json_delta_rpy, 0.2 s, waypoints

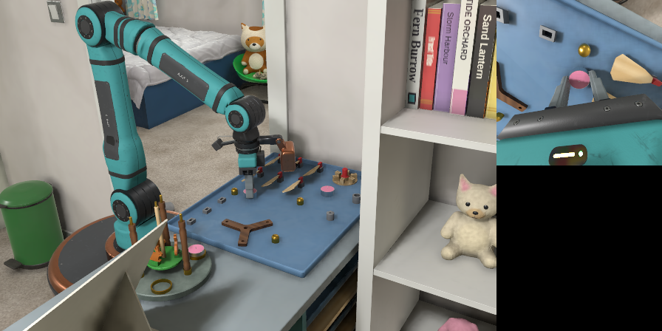R 540 -27 805, 0 0 -100, -49 87 0, 36. Camera 1266 -1148 1494, -49 76 -42, 85 52 -6

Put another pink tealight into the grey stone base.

{"arm": {"position": {"x": -12.6, "y": -12.9, "z": 24.9}, "rotation": {"roll": 0.0, "pitch": 0.1, "yaw": -9.0}, "grip": 0.28}}
